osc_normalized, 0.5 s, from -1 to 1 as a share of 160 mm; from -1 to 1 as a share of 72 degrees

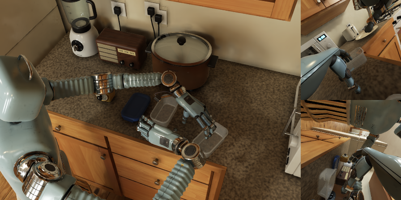R 497 -51 142, 54 70 -47, -79 61 0, 108, tips 16 25 127, 25 153 128, 7 153 128, -12 154 122, -27 154 105. L 664 -60 51, -2 -14 -99, -38 92 -12, 108, tips 16 -25 127, 25 -153 127, 6 -154 127, -11 -154 123, -28 -155 104. Camera 240 -713 1145, 21 61 -76, 92 -39 -5

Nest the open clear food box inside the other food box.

[0.000, 0.000, 0.000, 0.000, 0.000, 0.000, -1.00, 0.000, 0.000, 0.000, 0.000, 0.000, 0.000, 0.000, 0.000, 0.000, 0.000, 0.000, 0.000, 0.000, 0.000, 0.000, -0.004, 0.001, 0.251, 0.000, 0.000, 0.000, -0.99, 0.000, 0.000, 0.000, 0.000, 0.000, 0.000, 0.000, 0.000, 0.000, 0.000, 0.000, 0.000, 0.000, 0.000, 0.000]
